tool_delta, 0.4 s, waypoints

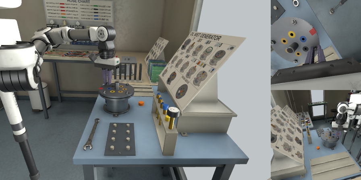R -124 270 703, 0 100 0, -94 0 35, 12. Camera 1237, 2 40 92, 100 -5 0

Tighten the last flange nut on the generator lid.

R500500500500500610488
